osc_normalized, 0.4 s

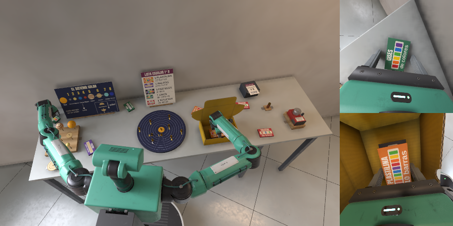R 603 -490 28, 6 -20 -98, -97 -25 -1, 74. L 646 802 14, 10 19 -98, 88 -47 0, 86. Base. Camera -230 -264 1414, 58 8 -81, 9 -99 -4

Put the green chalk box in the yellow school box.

[0.003, -0.001, -0.005, 0.001, 0.003, -0.003, -0.67, 0.002, -0.003, -0.002, -0.007, 0.006, -0.003, 0.03, 0.000, 0.000, 0.000]
